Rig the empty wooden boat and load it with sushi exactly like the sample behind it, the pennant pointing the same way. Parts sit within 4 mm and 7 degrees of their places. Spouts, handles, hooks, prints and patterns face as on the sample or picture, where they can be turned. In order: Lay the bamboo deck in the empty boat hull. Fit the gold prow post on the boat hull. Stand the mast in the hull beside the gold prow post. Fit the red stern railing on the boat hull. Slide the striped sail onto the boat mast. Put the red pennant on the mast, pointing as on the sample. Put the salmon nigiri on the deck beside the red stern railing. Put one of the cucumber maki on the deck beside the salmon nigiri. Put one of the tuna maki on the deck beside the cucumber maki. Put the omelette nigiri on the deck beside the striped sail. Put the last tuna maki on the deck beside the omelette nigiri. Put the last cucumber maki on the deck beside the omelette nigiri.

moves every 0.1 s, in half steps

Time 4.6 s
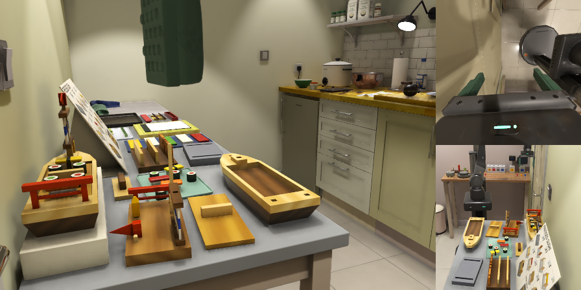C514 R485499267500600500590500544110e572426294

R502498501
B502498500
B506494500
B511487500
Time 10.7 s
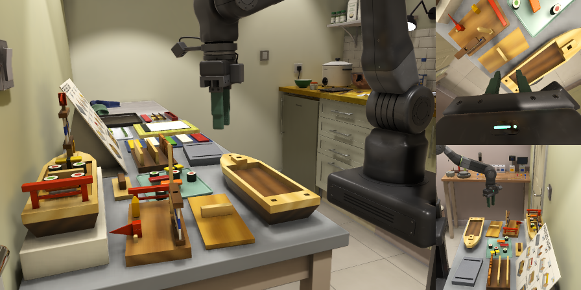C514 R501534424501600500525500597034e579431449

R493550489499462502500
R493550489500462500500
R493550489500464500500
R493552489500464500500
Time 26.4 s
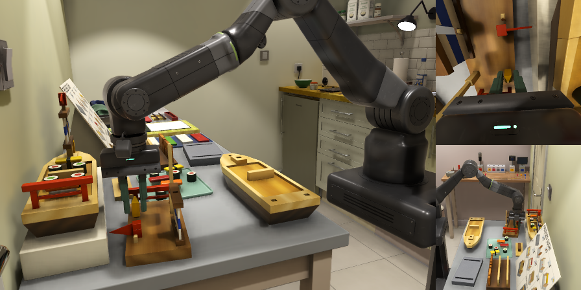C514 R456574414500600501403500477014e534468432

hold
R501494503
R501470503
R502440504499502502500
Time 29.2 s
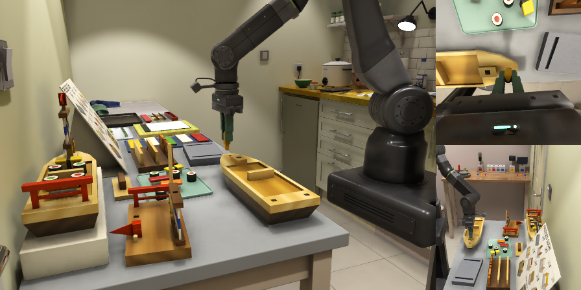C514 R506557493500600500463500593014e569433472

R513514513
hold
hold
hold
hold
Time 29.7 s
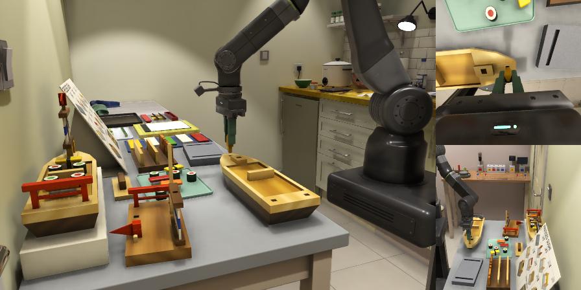C514 R507559494499600500466500594014e568434473

R504504498
R507508497
R505514499
R503520499
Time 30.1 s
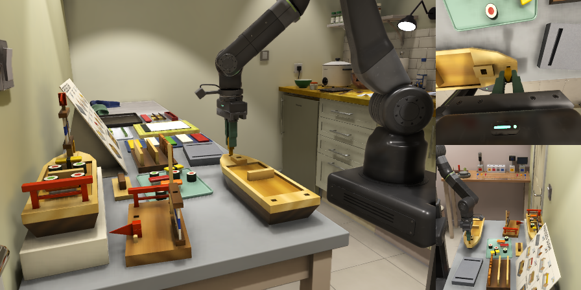C514 R508561494500600500466500594014e567434473

R500524500
R502524501
R503526499
R503524499
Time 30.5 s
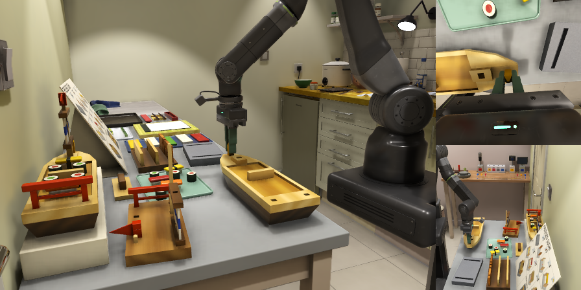C514 R507565494499600500466499594014e564436473

R503520499
hold
hold
R503510499
R503502499498500499514
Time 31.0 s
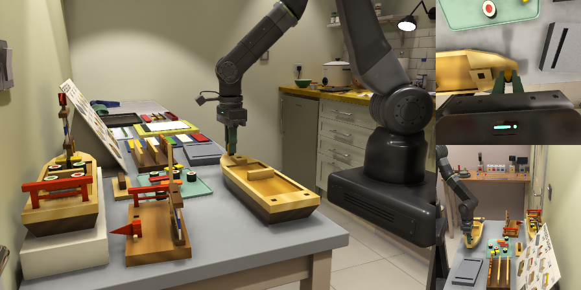C514 R507565494499600500466499594014e564436473

R504500500
R504500500500500500500
hold
hold
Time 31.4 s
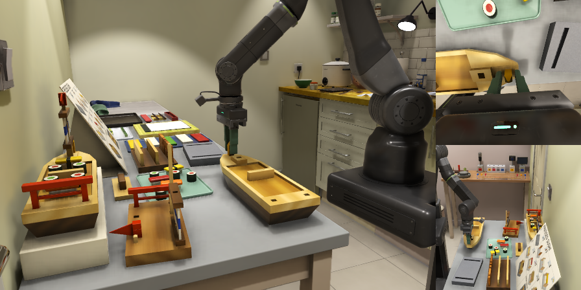C514 R508566494500600500466500594028e564436473

hold
R502494501
R502476501
R502458501
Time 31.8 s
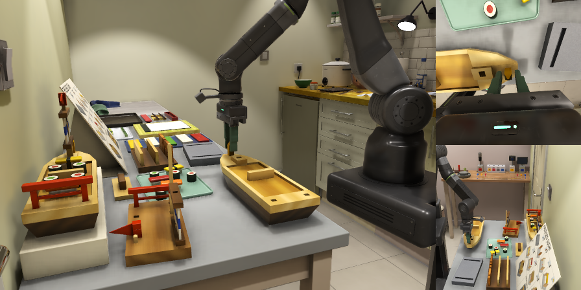C514 R508562494500600500466500594028e565435473

R503450499
R499448495
R486450468500502500500
R476452439500504500497
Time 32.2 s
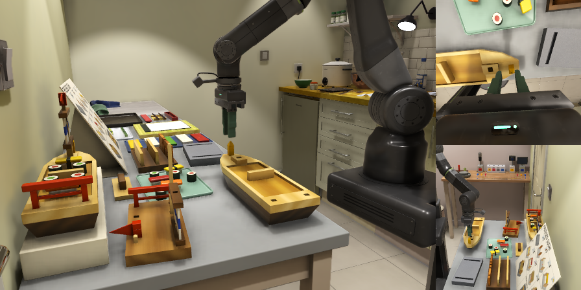C514 R506552490500600500467500594028e572432471

R466460417500504500500
R463468406500504500500
R461474402498504499500
R461476402497504501500
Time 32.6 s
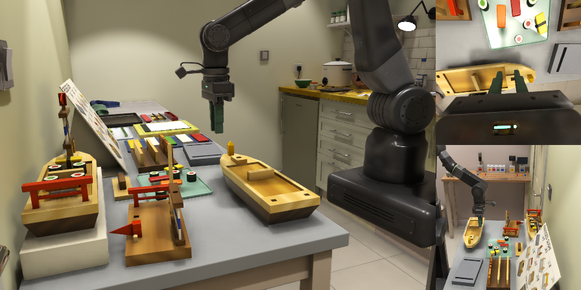C514 R497545469500600501470499595025e572432464

R460476404499504502500
R460474404500506500500
R459474401498506499500
R459476401497504501500
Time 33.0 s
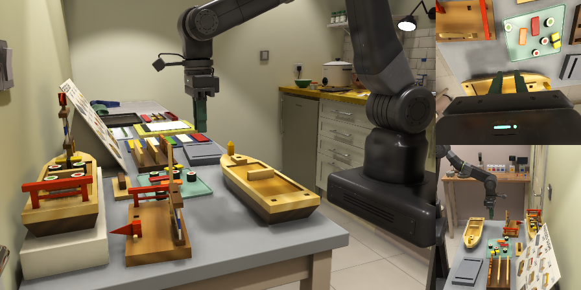C514 R488539448500600501473499596025e568434456

R460476404499504502500
R460476404500504500500
R460480404500504500500
R462486407497504501500
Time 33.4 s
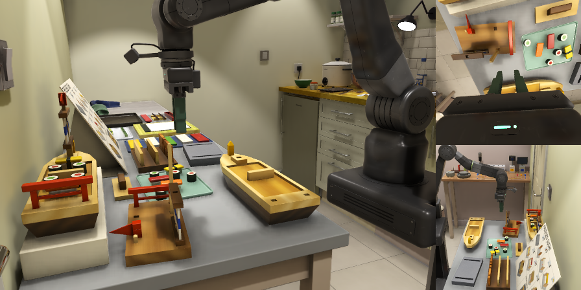C514 R478535427500600501476499597025e562439447

R473496432497504501500
R484506460
R494508483
hold
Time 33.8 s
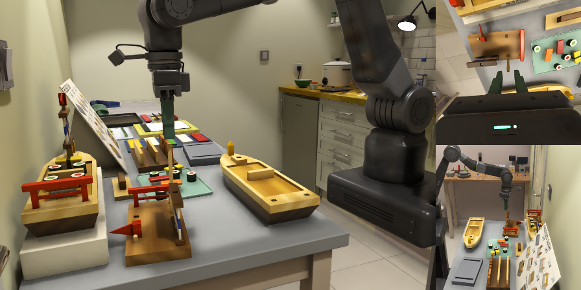C514 R475536418500600500478500597025e558443442

R501498503
hold
hold
hold
R502514501
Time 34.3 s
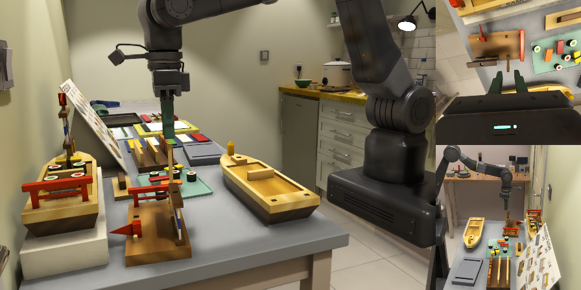C514 R475536418500600500478500597025e558443442

R503532502
R503546502
R501550503
R501548503
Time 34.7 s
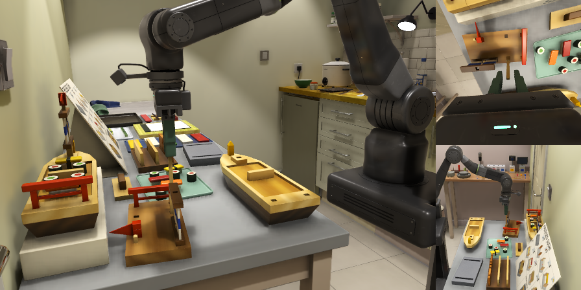C514 R475546419500600500478500597025e556445440

R501538503
R502520501
hold
hold
R502498501500500500475
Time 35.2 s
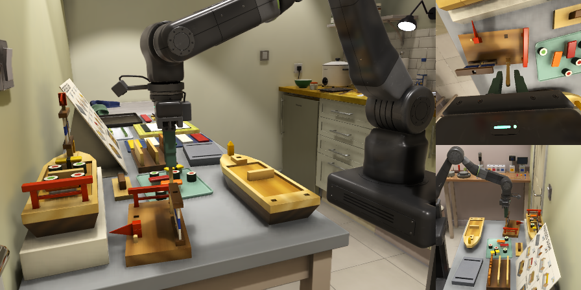C514 R475550419500600500478500597025e554447439

hold
R501500503
hold
hold
hold
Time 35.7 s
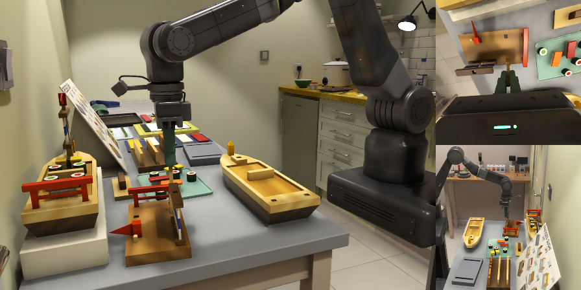C514 R475550419500600500478500597007e554447439

R502494501
R502468501
R506440506
R519428530500498500500
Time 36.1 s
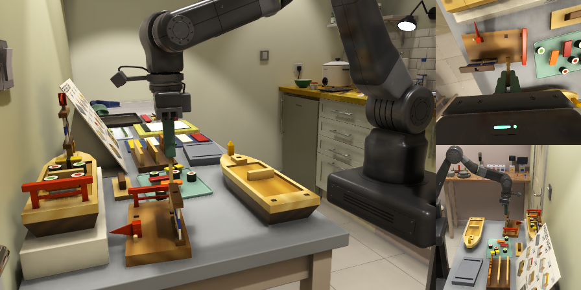C514 R475544419500600500478500597007e556444441

R534434556500496500500
R549454578500496500500
R555474591500496500500
R557486595500494500500
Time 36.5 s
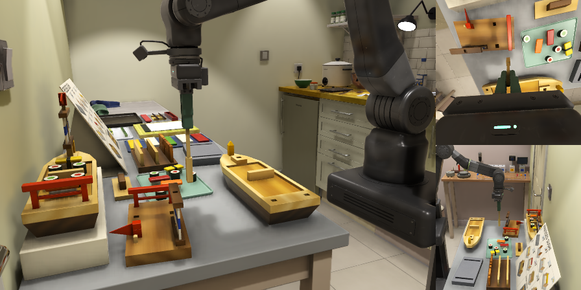C514 R485534434499600500475500597007e568436450

R559488596501494498500
R559490596501496498500
R559490596502496501500
R559490596502494501500
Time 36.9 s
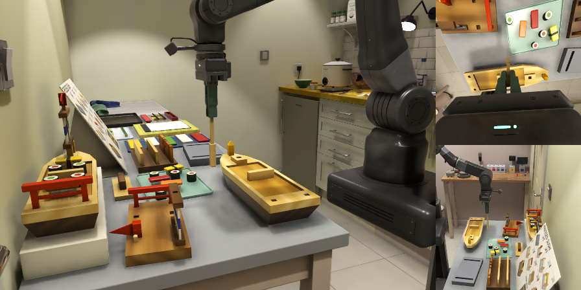C514 R497532454499600500471500596007e579430460

R559488596501494498500
R557492595501494498500
R554498589
R541508567500496500500
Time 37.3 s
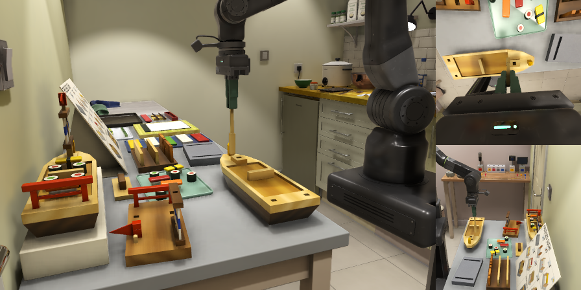C514 R509530474500600500467500594007e590426466

R526514542
R512512519
hold
hold
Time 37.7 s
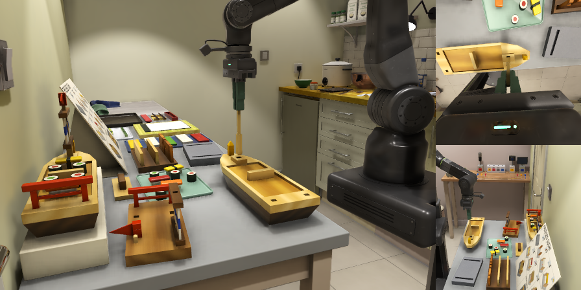C514 R513533480500600500466500594007e591426468

hold
R499502502
R499508502
R501516503
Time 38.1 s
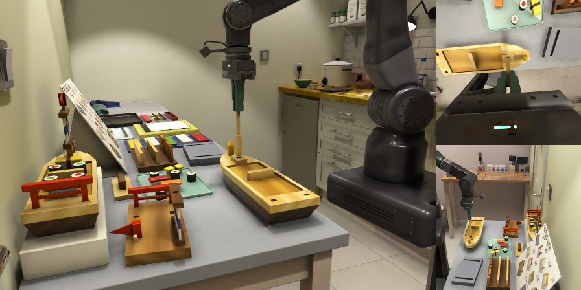C514 R512534480500600500466500594007e591426468

R502522501
R502528501
R502532501502500501500
R502546501
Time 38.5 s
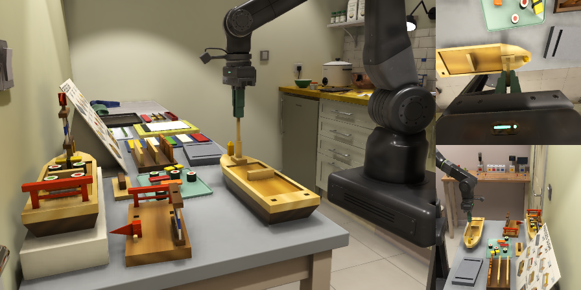C514 R512538480499600500466500594007e588427468

R502552501
R501542503
hold
hold
R502510501
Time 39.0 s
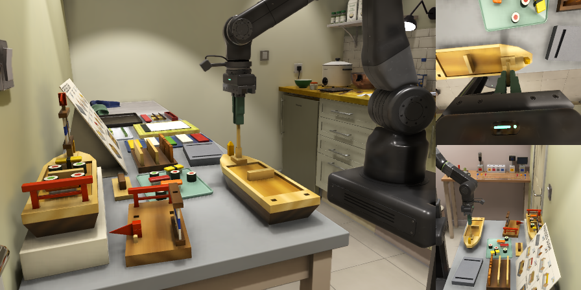C514 R512542480499600500466500594007e585427467

R502502501500500500517
hold
R501500503
hold
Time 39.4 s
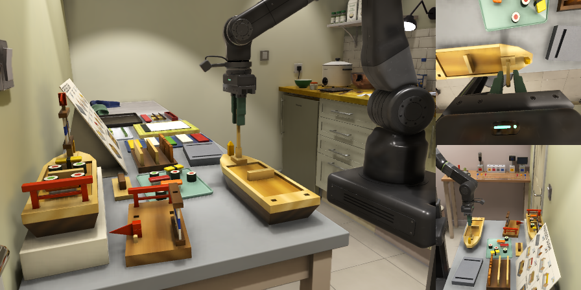C514 R512542480500600500466500594024e586428467

R502494501
R503472499
R502446501
R503436502
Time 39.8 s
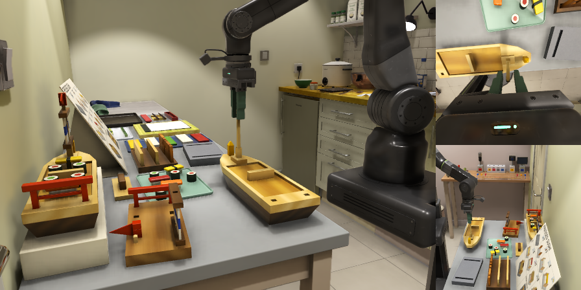C514 R512536480499600500466500594024e589427468

R498438496
R476450474501502498500
R453464451500504500505
R437492434500504500500
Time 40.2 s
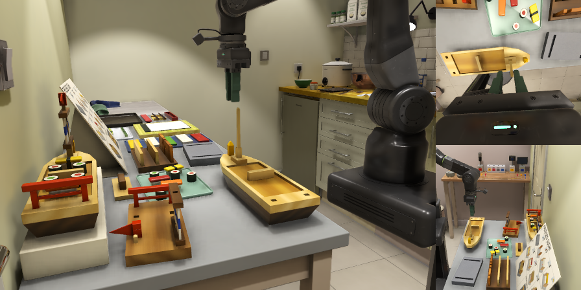C514 R507525474499600500467499595024e590426466

R431518428500506500500
R431538428
R436546431499504502500
R439552435499504502500
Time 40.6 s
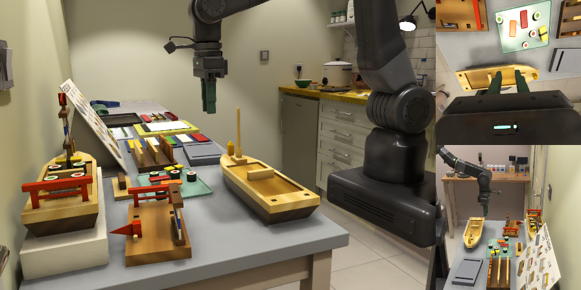C514 R492532459500600501471499596029e575431460

R439556438497504501500
R439558438498504499500
R439558438499504502500
R440558436499506502500
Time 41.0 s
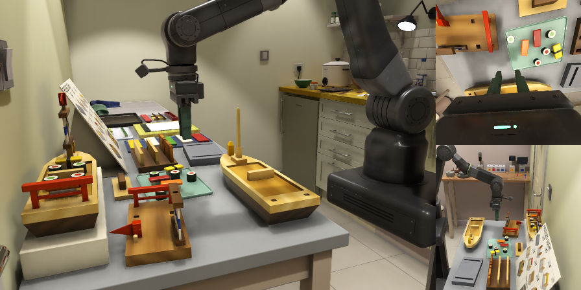C514 R478545445500600500474500596029e559440452

R440558436
R441560439499504502500
R447560445499504502500
R464548462
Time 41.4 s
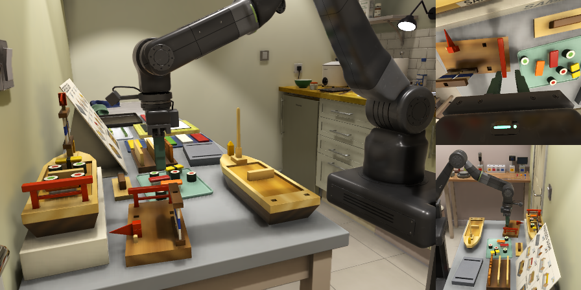C514 R465558432500600500477500597029e545452444

R482536480
R494518494
hold
hold
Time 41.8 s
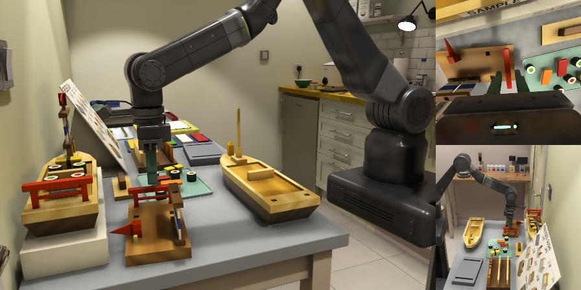C514 R463563429500600500477500597029e541456442

R502498501
R500500500
R500514500
R502530501
R502534501
